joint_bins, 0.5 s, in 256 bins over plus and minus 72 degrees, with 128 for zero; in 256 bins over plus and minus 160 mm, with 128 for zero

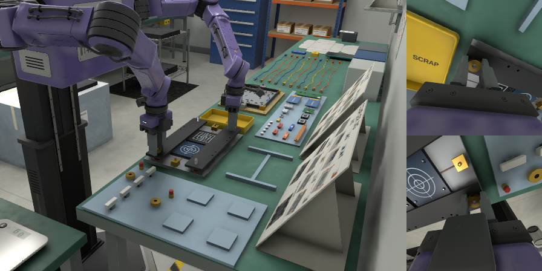R joints 98 1 54 113 -81 -63 142, 290 32 49, 1 0 -100, -22 -97 0, 25. L joints 100 66 48 110 -80 -68 -102, 428 322 51, 0 0 -100, 23 -97 0, 26. Torso joints 822. Base. Camera 846 -834 597, -38 82 -44, 90 44 4

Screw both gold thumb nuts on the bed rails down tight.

128 128 128 128 128 128 128 109 128 128 128 128 128 128 128 109 128 128 128 128
